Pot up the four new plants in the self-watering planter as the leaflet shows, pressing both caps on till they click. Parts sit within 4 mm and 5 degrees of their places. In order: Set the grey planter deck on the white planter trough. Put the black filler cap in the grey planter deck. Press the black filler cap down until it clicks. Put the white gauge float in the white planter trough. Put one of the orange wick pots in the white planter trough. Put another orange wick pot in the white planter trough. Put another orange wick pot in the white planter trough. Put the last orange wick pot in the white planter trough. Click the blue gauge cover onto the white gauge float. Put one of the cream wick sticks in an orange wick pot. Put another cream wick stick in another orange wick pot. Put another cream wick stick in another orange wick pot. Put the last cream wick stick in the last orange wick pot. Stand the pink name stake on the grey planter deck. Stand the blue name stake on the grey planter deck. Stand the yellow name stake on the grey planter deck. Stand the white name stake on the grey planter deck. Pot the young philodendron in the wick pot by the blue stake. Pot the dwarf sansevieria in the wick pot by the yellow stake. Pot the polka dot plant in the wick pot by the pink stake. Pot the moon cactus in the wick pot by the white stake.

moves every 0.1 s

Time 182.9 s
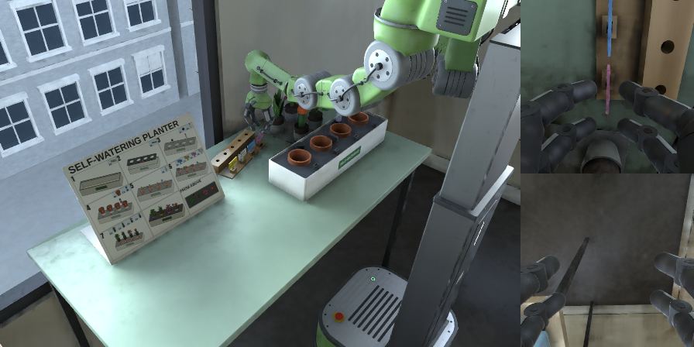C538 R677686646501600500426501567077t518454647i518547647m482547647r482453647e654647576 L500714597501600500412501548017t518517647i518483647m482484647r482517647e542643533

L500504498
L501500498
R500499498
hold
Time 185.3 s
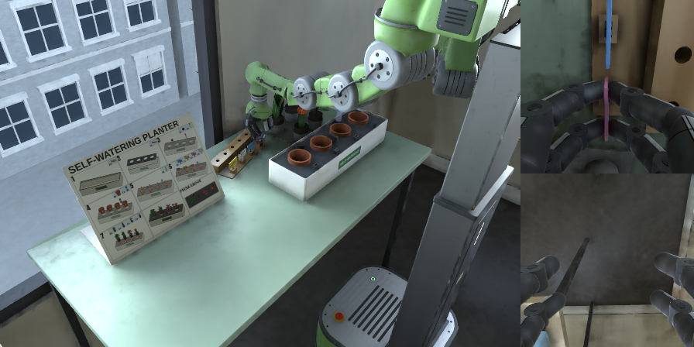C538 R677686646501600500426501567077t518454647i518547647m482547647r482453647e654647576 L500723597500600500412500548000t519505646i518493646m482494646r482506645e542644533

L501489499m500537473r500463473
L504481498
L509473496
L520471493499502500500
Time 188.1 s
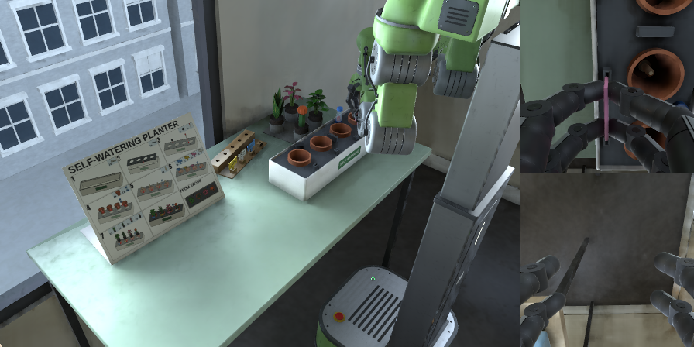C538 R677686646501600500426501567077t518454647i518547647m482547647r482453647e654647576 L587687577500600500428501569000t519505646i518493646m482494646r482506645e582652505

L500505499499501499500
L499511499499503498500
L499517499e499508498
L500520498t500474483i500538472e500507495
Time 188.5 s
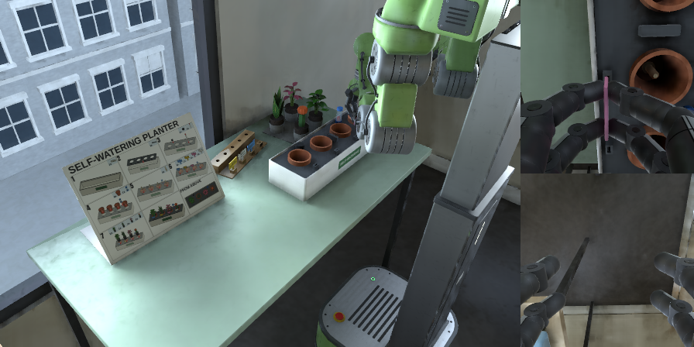C538 R677686646501600500426501567077t518454647i518547647m482547647r482453647e654647576 L587693577502600498430503571000t519505646i518493646m482494646r482506645e581654505

L500519498
L500514498
L500507499
L500502499
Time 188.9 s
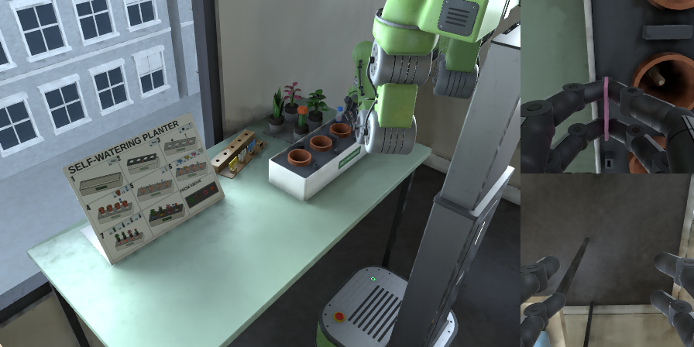C538 R677686646501600500426501567077t518454647i518547647m482547647r482453647e654647576 L587698577502600499430503571000t519505646i518493646m482494646r482506645e581657504

hold
hold
L500500498
L500502498
L500503498
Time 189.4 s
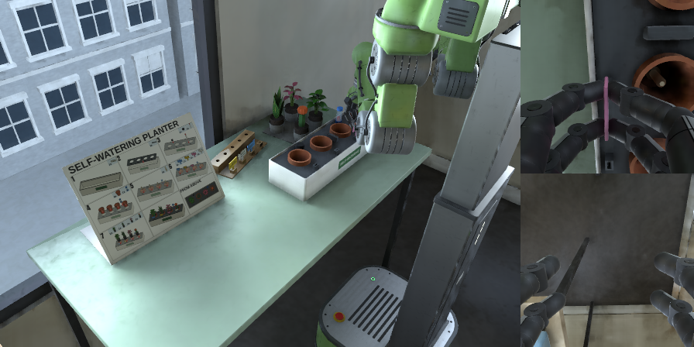C538 R677686646501600500426501567077t518454647i518547647m482547647r482453647e654647576 L587699577502600498430503571000t519505646i518493646m482494646r482506645e581658504

L500504499
L500505499
L500505499
L500505499
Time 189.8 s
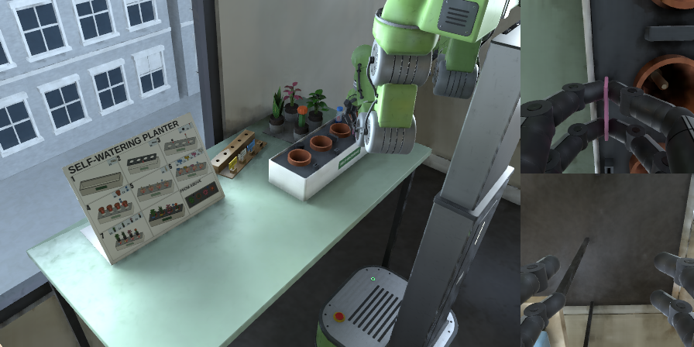C538 R677686646501600500426501567077t518454647i518547647m482547647r482453647e654647576 L587701577502600499430503571000t519505646i518493646m482494646r482506645e581659503

L500505499
L500505498500501500500
L500504498
hold
L500501498
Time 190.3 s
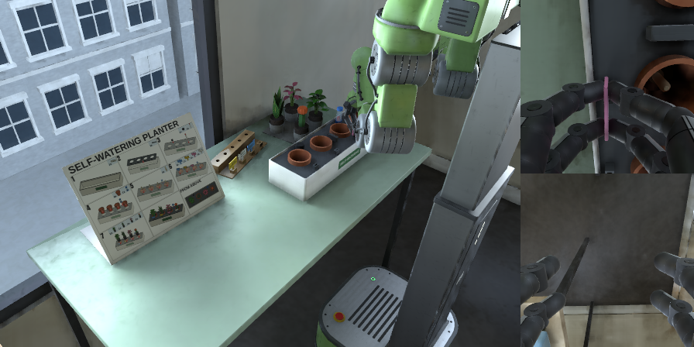C538 R677686646501600500426501567077t518454647i518547647m482547647r482453647e654647576 L587703577502600499430502572000t519505646i518493646m482494646r482506645e581660503

L500500499
hold
hold
hold
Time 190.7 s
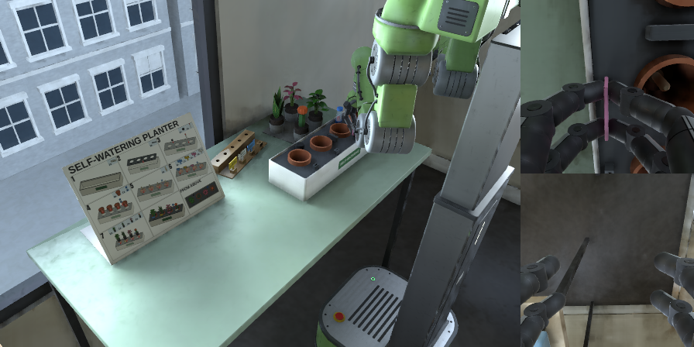C538 R677686646501600500426501567077t518454647i518547647m482547647r482453647e654647576 L587703577502600498430503572000t519505646i518493646m482494646r482506645e581660503

Lt500484491i500526485m500524486r500476486
Lt500497498i500505498m500505498r500495498
Lt500501500i500499500m500499500r500501500
Lt500501500i500499500m500499500r500501500
Lt500501500i500499500m500499500r500501500
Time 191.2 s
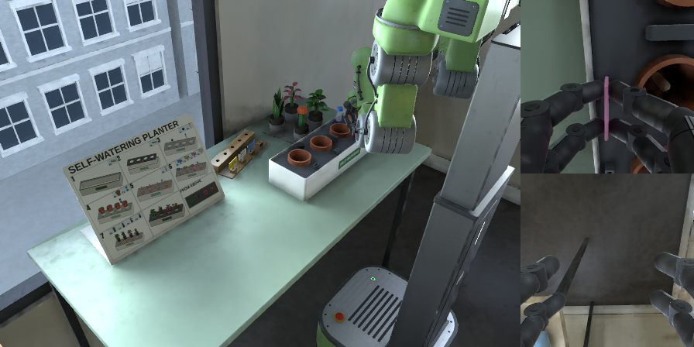C538 R677686646501600500426501567077t518454647i518547647m482547647r482453647e654647576 L587703577502600498430503572001t519507646i518491646m482491646r482508646e581660503

Lt500502500i500498500m500498500r500502500
Lt500508500i500493500m500493500r500507500
Li500493500m500493500r500507500
Li500496500m500495500
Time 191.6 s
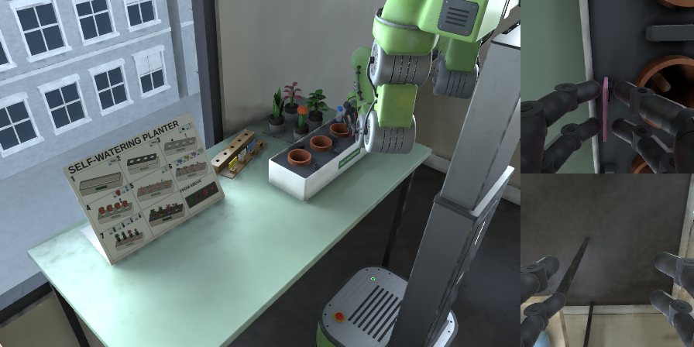C538 R677686646501600500426501567077t518454647i518547647m482547647r482453647e654647576 L587703577502600498430503572013t519514646i518485646m482486646r482514646e581660503

hold
hold
hold
L500497498
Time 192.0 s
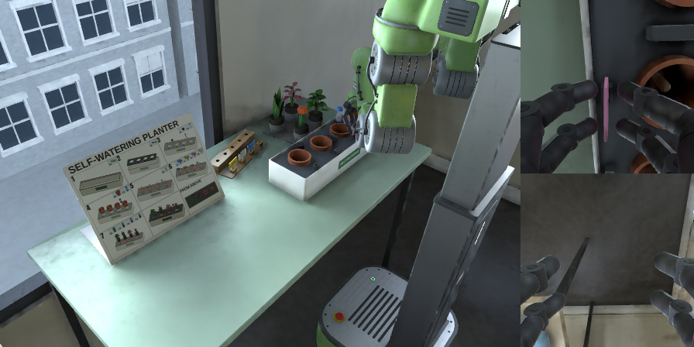C538 R677686646501600500426501567077t518454647i518547647m482547647r482453647e654647576 L587703577502600498430503572016t519516646i518484646m482484646r482516646e581660503

L500491498
L497484499
L490478500500499500500
L478479500500498500500t500501500i500499500m500499500r500501500
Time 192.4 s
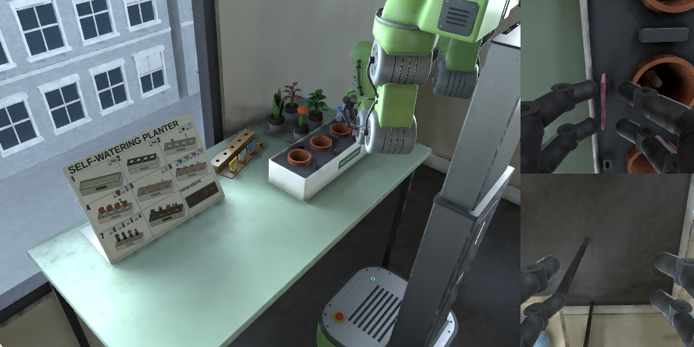C538 R677686646501600500426501567077t518454647i518547647m482547647r482453647e654647576 L585697577502600499430503571016t519516646i518484646m482484646r482516646e581656504

Re500501501 L464489500500496500500e490485501
L453499501500495501500
L448506502500495501500
L447509502500495501500
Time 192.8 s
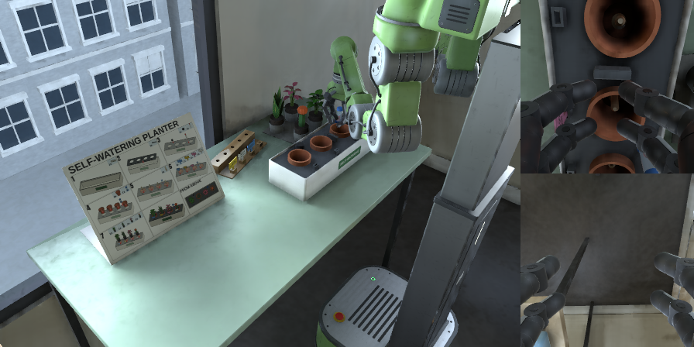C538 R677686646501600500426501567077t518454647i518547647m482547647r482453647e654647576 L566695578502600499425503567017t519516646i518483646m482483646r482517646e575653505

L447508502500495501500
L447508501501496501500
L446508501501495501500
L446508501501495502500
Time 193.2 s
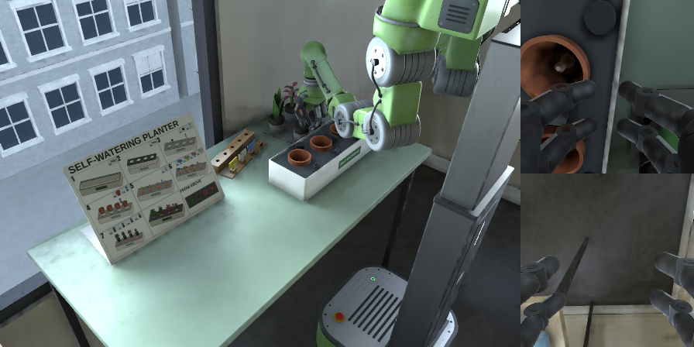C538 R677686646501600500426501567077t518454647i518547647m482547647r482453647e654647576 L543699580502600499421503561017t519516646i518483646m482483646r482517646e567653509

L447508502501495502500
L447509502501495501500
L446509502501495501500
L446509502501495502500
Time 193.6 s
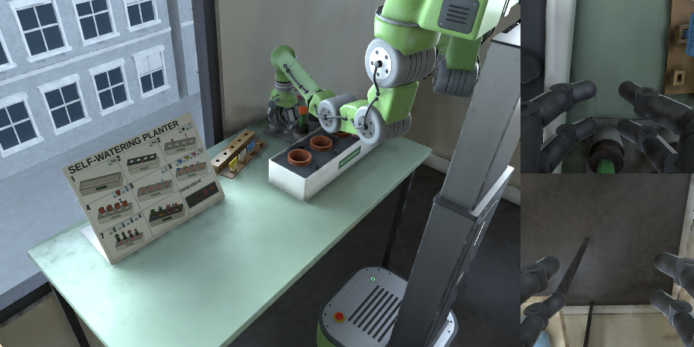C538 R677686646501600500426501567077t518454647i518547647m482547647r482453647e654647576 L519704581502600499416502555017t519516646i518483646m482483646r482517646e556652515

L447509502501495502500
L450511502501495502500
L457514501501496501500
L468516500501497501500
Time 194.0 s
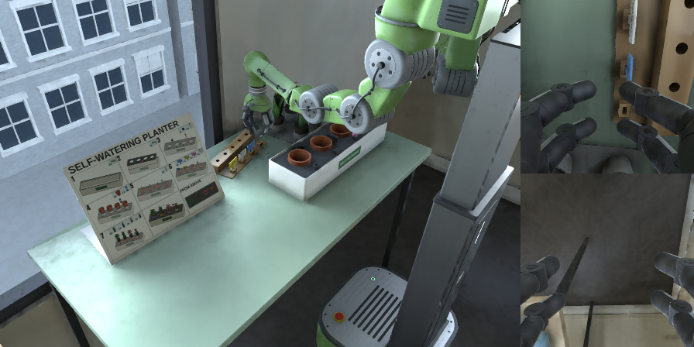C538 R677686646501600500426501567077t518454647i518547647m482547647r482453647e654647576 L497709582501600499413502549017t519516646i518483646m482483646r482517646e544647522

L483516500
L494512500
L500505500
L501501499
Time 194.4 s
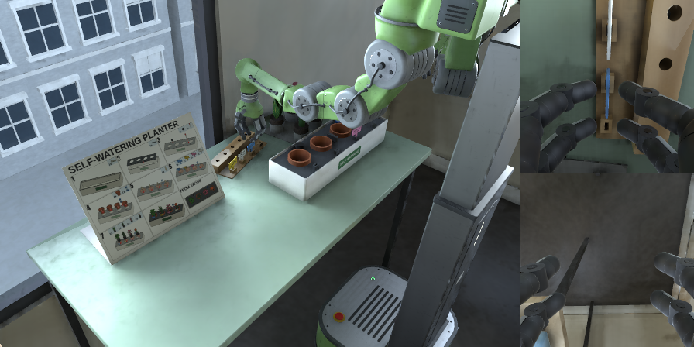C538 R677686646501600500426501567077t518454647i518547647m482547647r482453647e655647576 L492714583501600499412501547017t519516646i518483646m482483646r482517646e541647523

hold
hold
L500504499t500498500i500503500m500503500r500497500e500508500
L500510499t500494498i500509497m500509497r500491497e500508500
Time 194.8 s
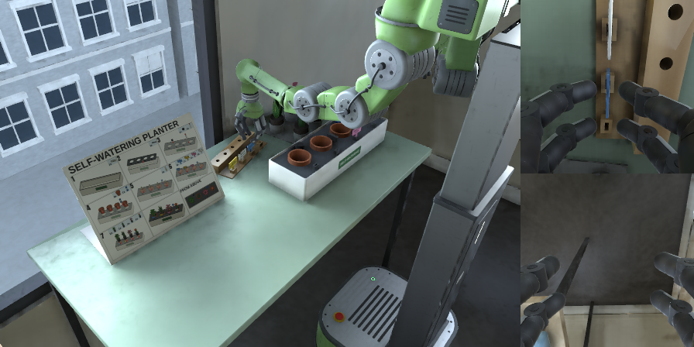C538 R677686646501600500426501567077t518454647i518547647m482547647r482453647e655648576 L492715583500600500412500548017t519516646i518484646m482484646r482516646e541649523

L500515500501500500500t500499500i500501500m500501500r500499500
L500515500t500495498i500507497m500508497r500493497
L501514499t500488496i500517493m500517493r500483493
L500510499t500499500i500502500m500502500r500498500
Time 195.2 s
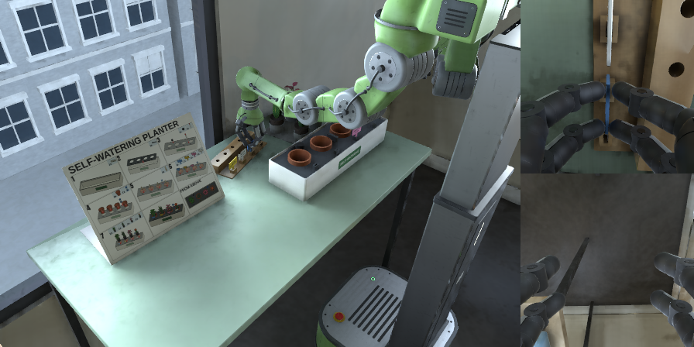C538 R677686646501600500426501567077t518454647i518547647m482547647r482453647e655648576 L492722583500600500412500548000t519509644i518493643m482493644r482508643e541650523

Lt500506503i500493504m500493504r500507504
L501505497t500507503i500491504m500491504r500508504
Lm500494502
Lt500497500i500502500m500503500r500497500
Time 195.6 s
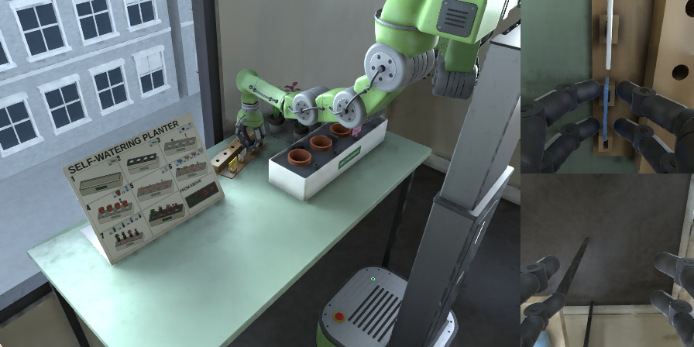C538 R677686646501600500426501567077t518454647i518547647m482547647r482453647e655648576 L492724583500600500412500548013t519515647i518486647m482485647r482515647e541651523

Lt500494500i500506500m500506500r500493500
Lt500494499m500506499r500493499
Lt500494500i500506500m500506500r500494500
Lt500495500i500506500m500506500r500495500
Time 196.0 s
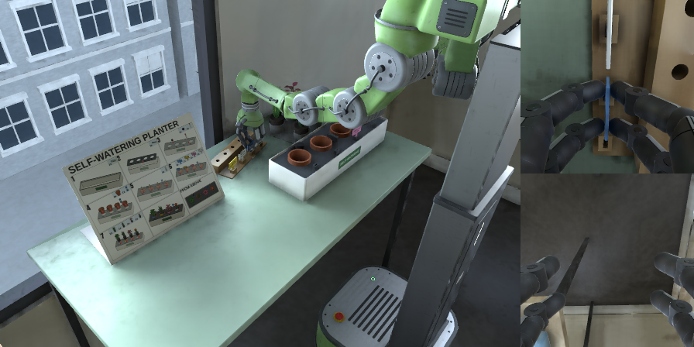C538 R677686646501600500426501567077t518454647i518547647m482547647r482453647e655648576 L492723583500600501412500548001t519508647i518491647m482491647r482508647e541651523

Lt500496498i500508497m500507497r500492497
Lt500485491i500523486m500523486r500476486
Lt500476484i500536474m500535474r500464474
Lt500473482i500538471m500538471r500461470
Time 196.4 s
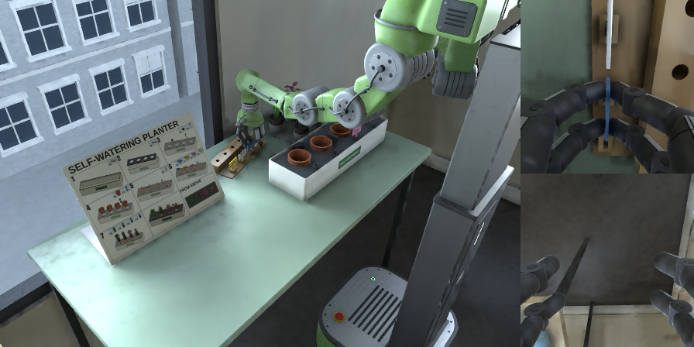C538 R677686646501600500426501567077t518454647i518547647m482547647r482453647e655648576 L492723583500600501412500548000t519506646i518494646m482493646r482506646e541651523

L501498499r500462471
L501494499i500537472
L501489498
L503482495
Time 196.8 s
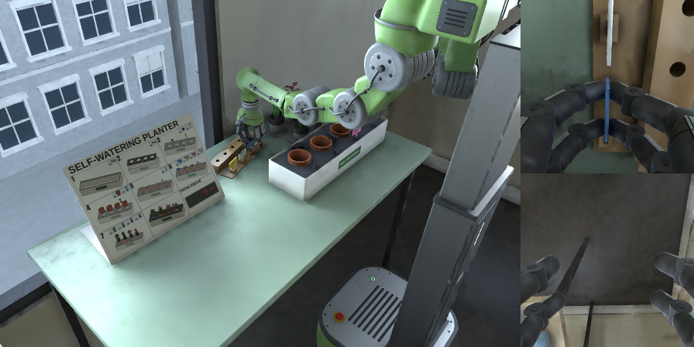C538 R677686646501600500426501567077t518454647i518547647m482547647r482453647e655648576 L493721583500600501412500548000t519506645i518494646m482494646r482506646e541651523

L507479492
L516486484
L524496478
L527503475
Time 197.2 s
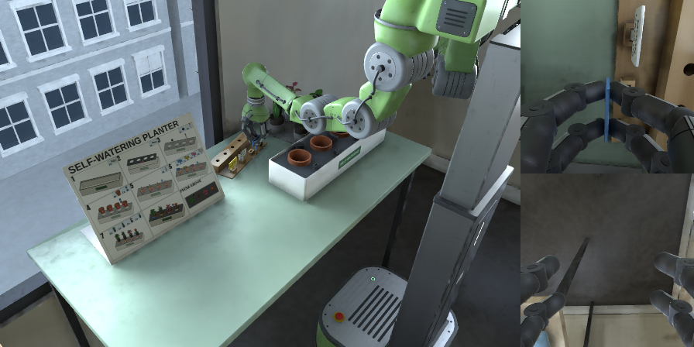C538 R677686646501600500426501567077t518454647i518547647m482547647r482453647e655648576 L499716577500600501412499548000t519506645i518494646m482494646r482506646e548655516

L524505477
L517506483499500500500
L511504489
L505502495
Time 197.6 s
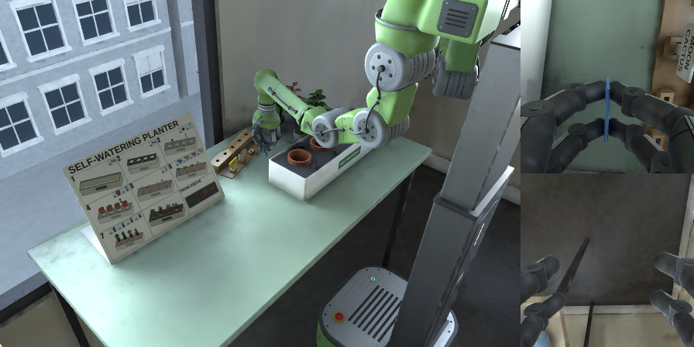C538 R677686646501600500426501567077t518454647i518547647m482547647r482453647e655648576 L507717570499600501412499547000t519506645i518494646m482494646r482506646e554660508

hold
hold
L500499498
hold
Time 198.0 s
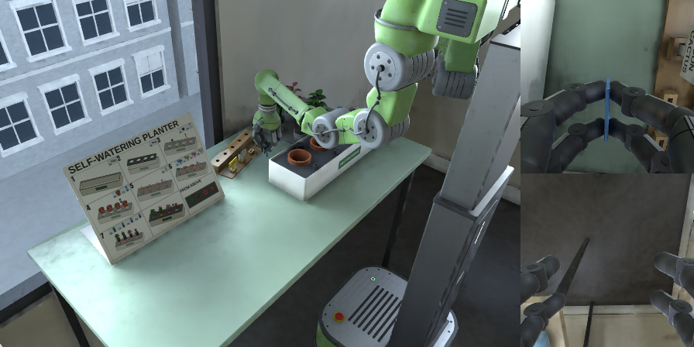C538 R677686646501600500426501567077t518454647i518547647m482547647r482453647e655648576 L507718570500600500412500548000t519506645i518494646m482494646r482506646e555661508

R500494498e500495501 L500494498e500494500
R500486498e500486501 L500486499e500485500
R500478499e500479501 L500479499e499478501
R500475499e500476501 L500476499e500476500
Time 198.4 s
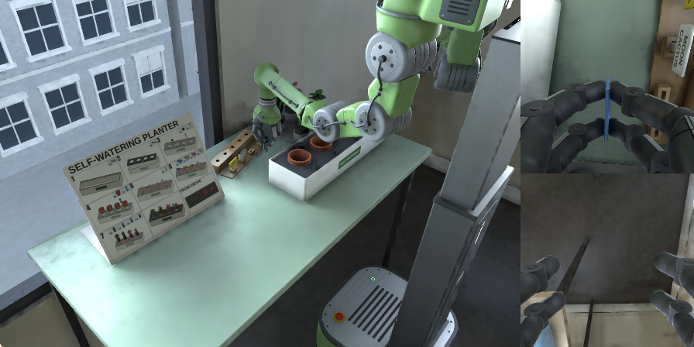C538 R677679646501600500426501567077t518454647i518547647m482547647r482453647e655642576 L507711570500600500412500547000t519506645i518494646m482494646r482506646e554655508

R500475498e500476501 L500475498e500476500
R500479498e500479501 L501479498e500478500
R500486498e500486501 L500486499e500485501
R500494499
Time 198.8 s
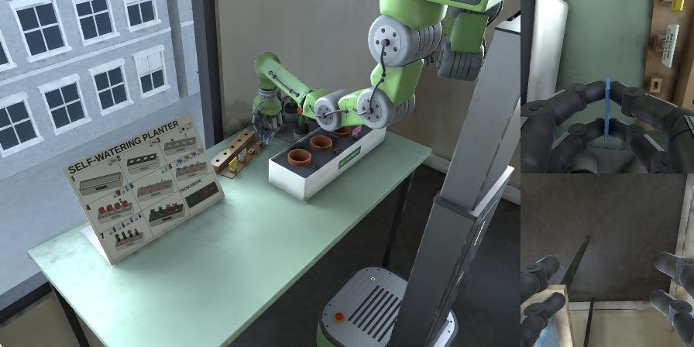C538 R677672646501600500426501567077t518454647i518547647m482547647r482453647e655634576 L507703570500600500412500547000t519506645i518494646m482494646r482506646e555646508

L500499499
hold
hold
hold
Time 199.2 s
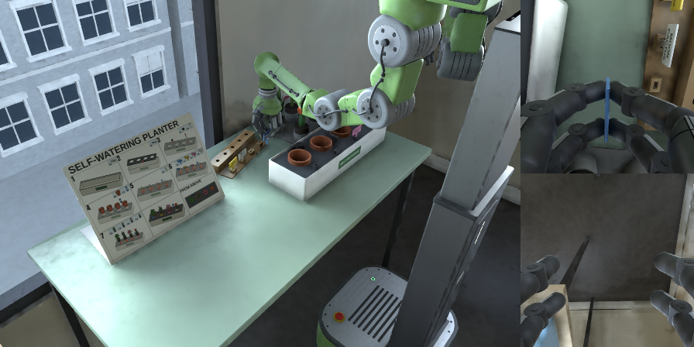C538 R677672647501600500426501567077t518454647i518547647m482547647r482453647e655634576 L507703570500600500412500548000t519506645i518494646m482494646r482506646e554646508

L505496494500501500500
L510493489500502500500
L519489482500504500500
L527485475500505499500
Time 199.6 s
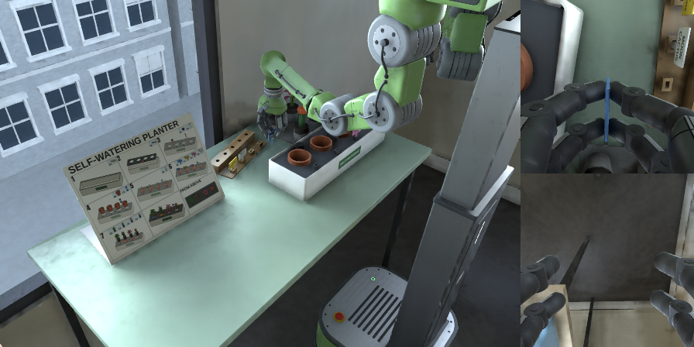C538 R677672646501600500426501567077t518454647i518547647m482547647r482453647e655634576 L513700564499600501414499551000t519506645i518494646m482494646r482506646e558647504

L533482469500506499500
L536480466500507499500
L537480466499507499500
L536480466499507499500
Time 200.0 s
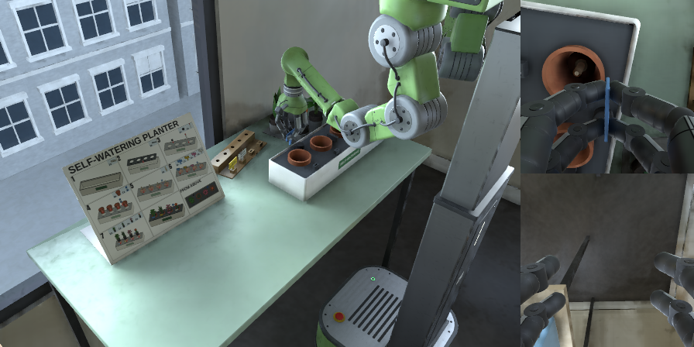C538 R677672646501600500426501567077t518454647i518547647m482547647r482453647e655634576 L529691550499600501420499560000t519506645i518494646m482494646r482506646e570647489

L536481467499507499500
L535482467499507498500
L533488469499507498500
L529495472499506499500
